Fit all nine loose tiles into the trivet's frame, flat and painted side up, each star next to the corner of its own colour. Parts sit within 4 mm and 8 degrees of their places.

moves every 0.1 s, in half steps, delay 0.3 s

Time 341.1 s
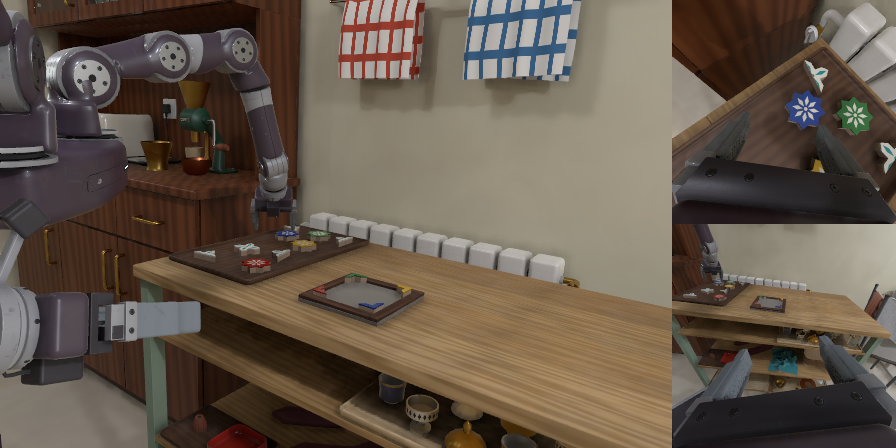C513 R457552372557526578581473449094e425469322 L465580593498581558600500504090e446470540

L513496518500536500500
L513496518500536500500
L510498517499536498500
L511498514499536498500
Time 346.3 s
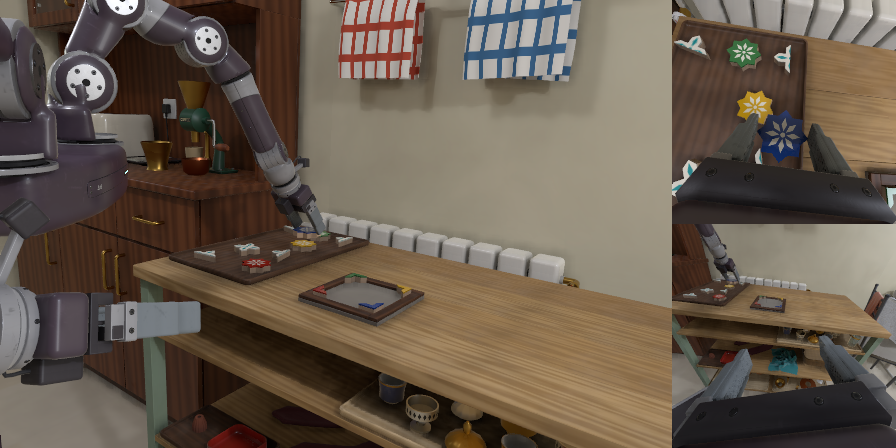C513 R457552372558526578581473449094e425469321 L491574559538582543575500433070e435469517

L538500393e540492436
Re500502500 L538500393499498498500e538498435
L536498394
L534498395
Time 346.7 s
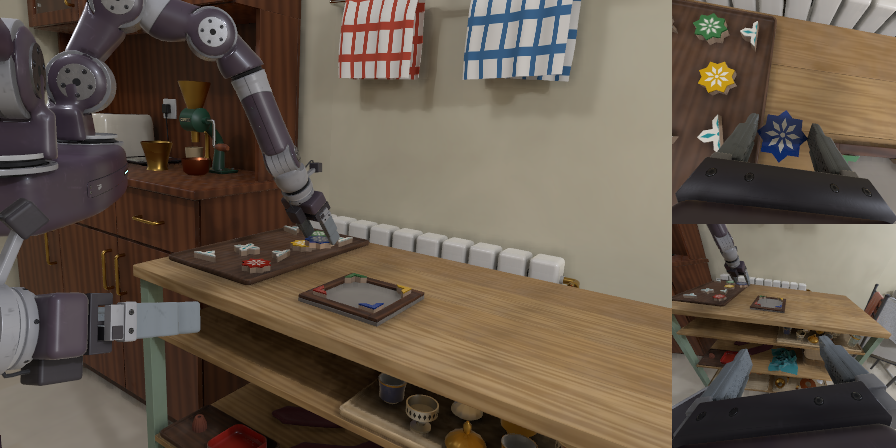C513 R457552372558526578581473449094e425469321 L499574536537582544575501434070e442466504

L537498395500498500500
L537498395
L536498394499498498500
L537498395
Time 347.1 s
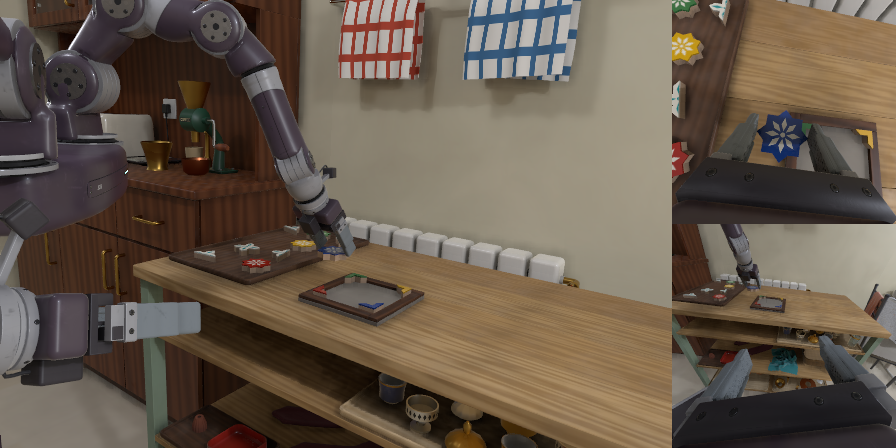C513 R458552371558526578581473449094e425469321 L507574514537581545576501435070e449466490

L535502399
L531508409
L521516431
L515522456499500498500
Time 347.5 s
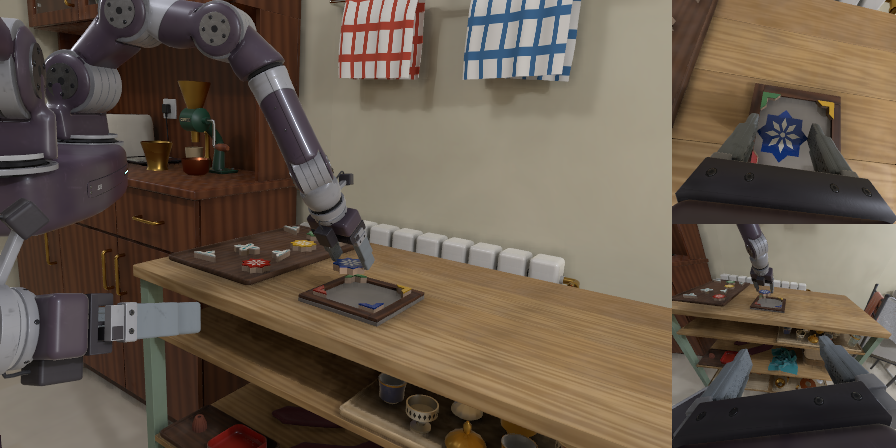C513 R457552371558526578581473449094e425469321 L515574492536581546577501437070e454469476

L508518479
L503510493
hold
hold
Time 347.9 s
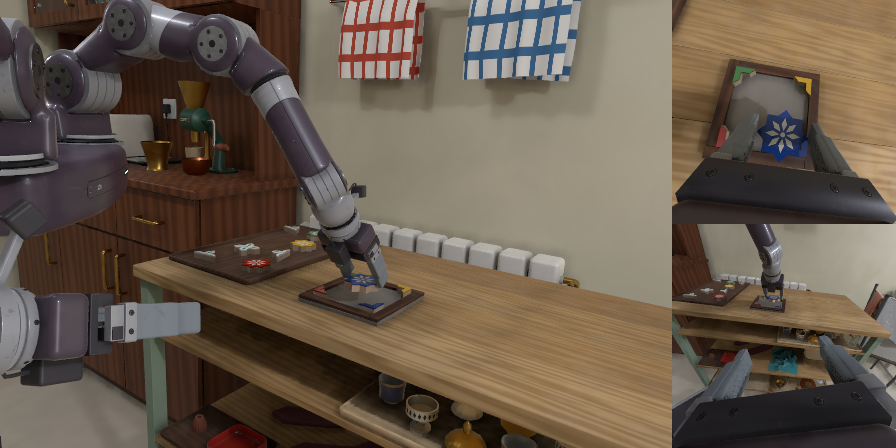C513 R458552371558526578581473449094e425469321 L519578479536581546578501437070e456476466

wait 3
L497498502
hold
L497496502
hold
hold
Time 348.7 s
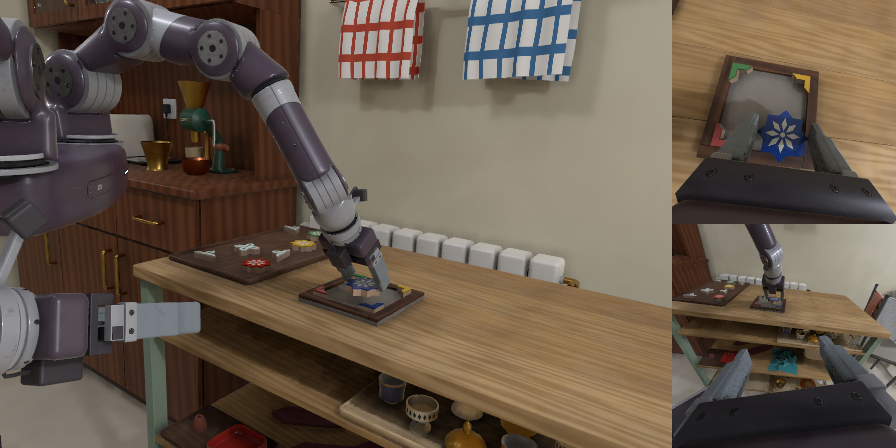C513 R458552371557526578581473449094e425469321 L520579479537581545577500437070e457478466

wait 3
L499500503
L502504503500498500500
L503506505
L504506507
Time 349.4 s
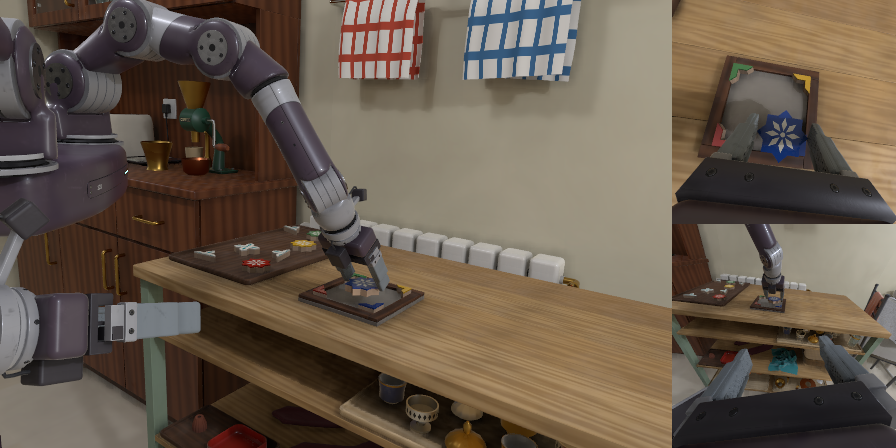C513 R457552371557526578581473449094e425469321 L519579479537581545577500437070e457477466

L506506506500498500500
L506506506
L503506505500498500500
L502506503
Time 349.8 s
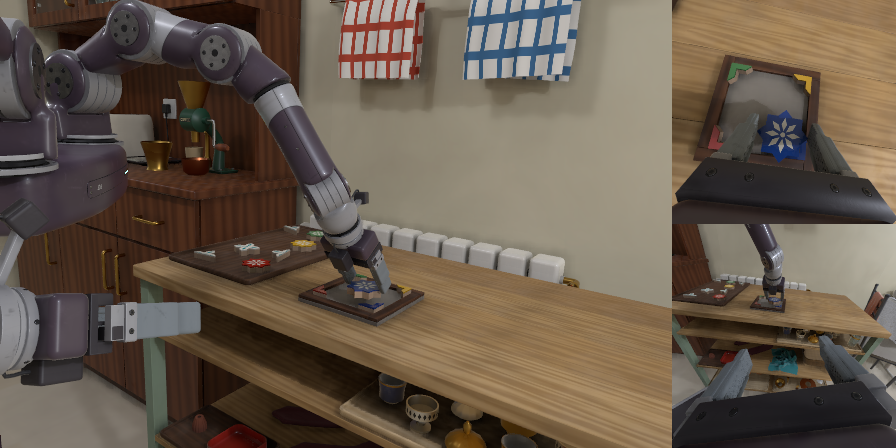C513 R458552371557526578581473449094e425469321 L520581480536581546578501437070e457479466

L501506502
L499508503
L498508501500500500500
L499506498
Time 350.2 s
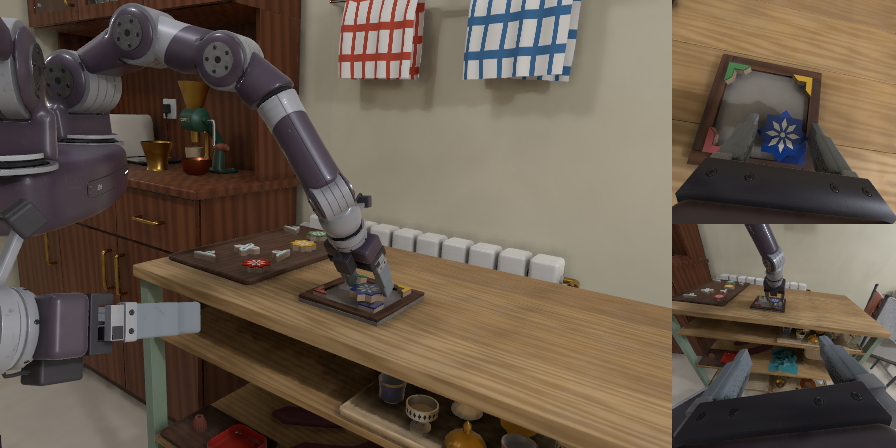C513 R457552371558526578581473449094e425469321 L522582480535581547579501438070e458482466

L498504497
L498502497
L498500497
L498500497
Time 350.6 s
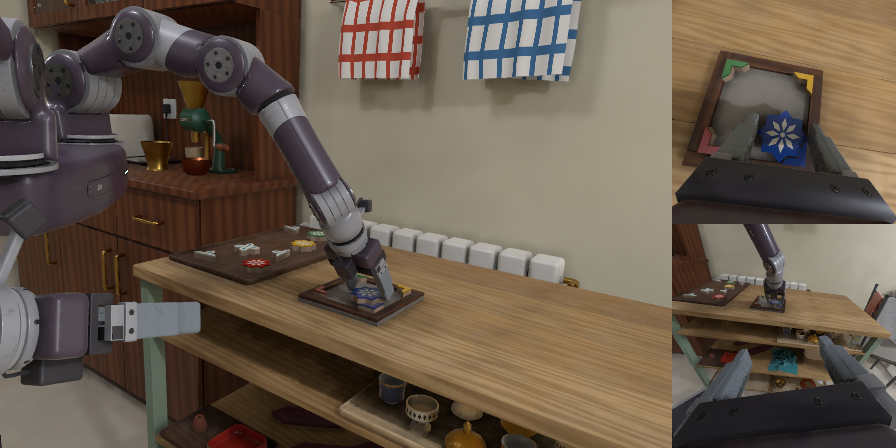C513 R457552371557526578581473449094e425469321 L522584480535581547579501438070e459484466

hold
L498498501
hold
L498498501500500500520
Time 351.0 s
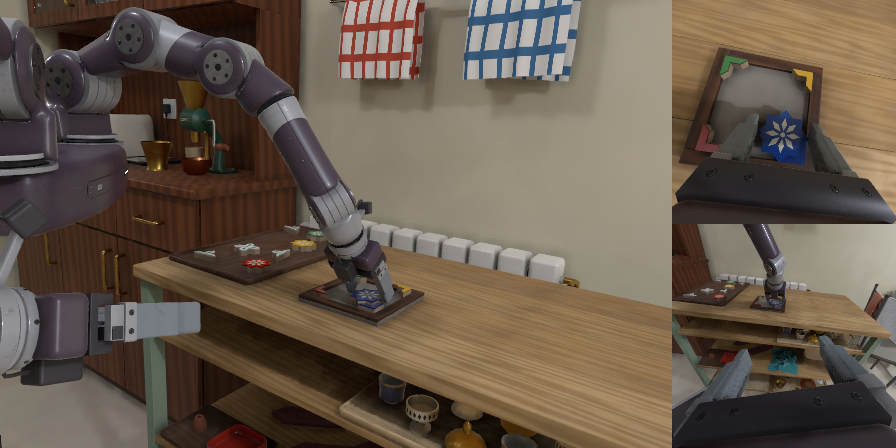C513 R457552371557526578581473449094e425469321 L522585479535581547579501438070e459484466

L498498501
hold
hold
hold
hold
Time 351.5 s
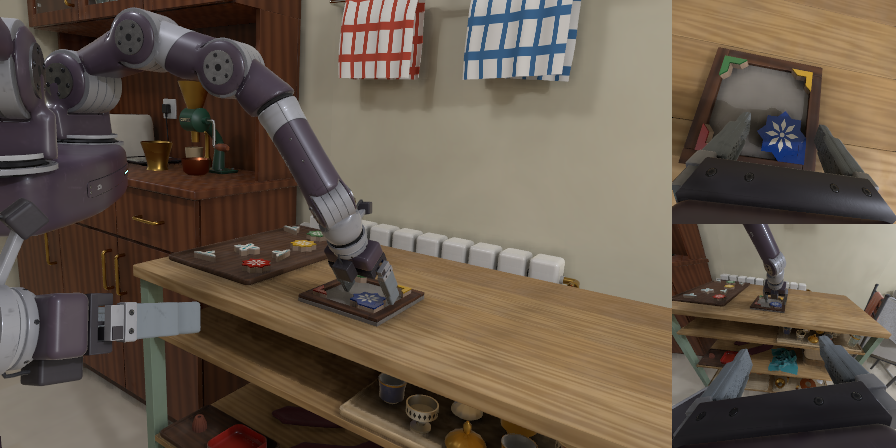C513 R457552371557526578581473449094e425469321 L522585479535581547579501438090e459484465

L498486501
L498472501
L498456501
L497448502
L497452502
L498464504
L498480504
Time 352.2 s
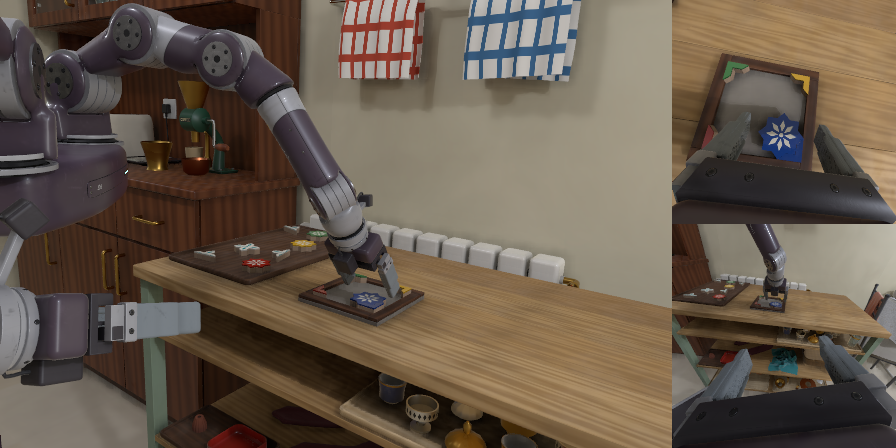C513 R458552371557526578581473449094e425469321 L522580479535581547579501438090e458480466

hold
L498498501
hold
hold
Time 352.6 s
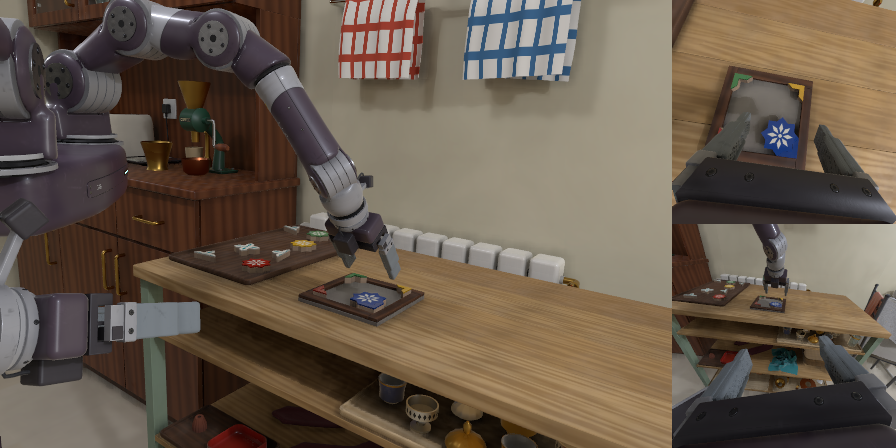C513 R457552371557526578581473449094e425469321 L522572479535581546579501438090e457474466

hold
B497503499
B490513499
B480526500
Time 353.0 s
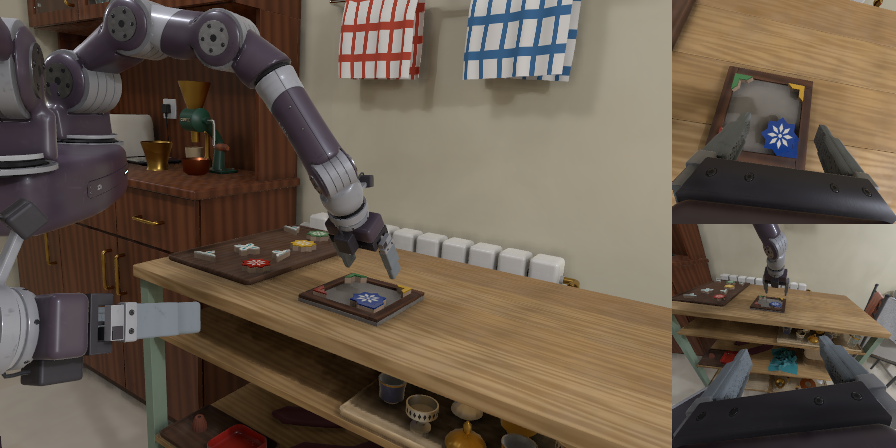C513 R457552371557526578581473449094e425469321 L522572479535581547579501438090e457474466

B472535500
B470537500
B475531500
B484520500
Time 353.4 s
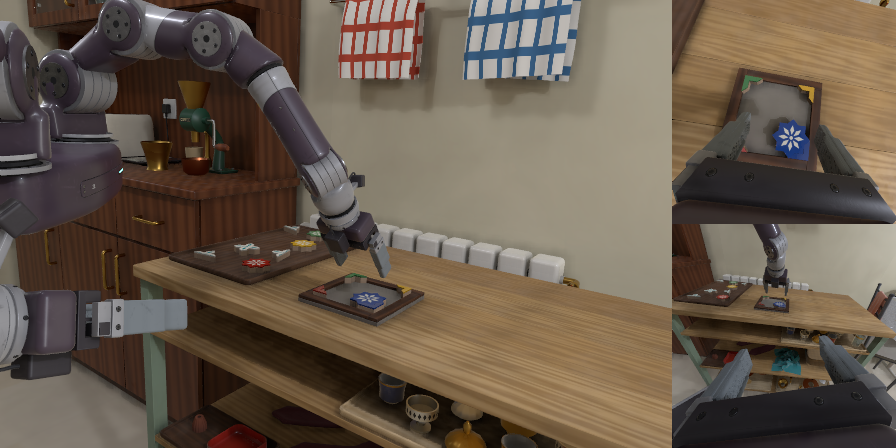C513 R451553377557526578582473449094e420469326 L516573484535581547579502438090e452473471

hold
hold
hold
hold
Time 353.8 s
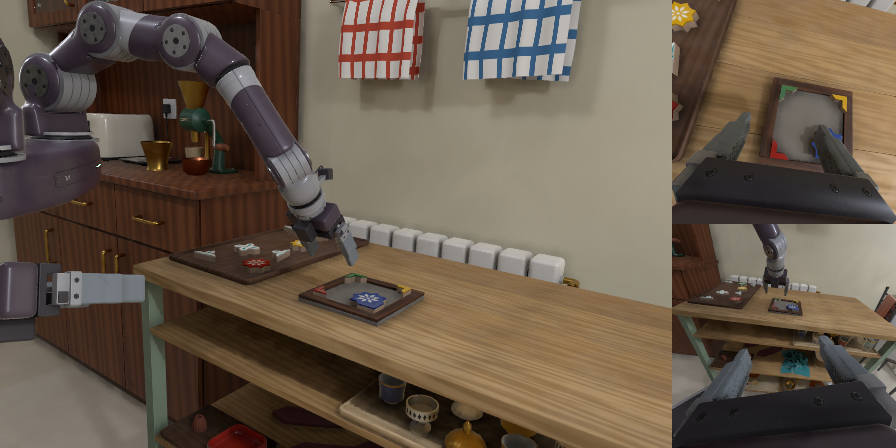C513 R439552388558526577581472449094e407469337 L504572495536581546579501438090e440474481

hold
L483498515
L471500522500496500500
L454502540498490501500
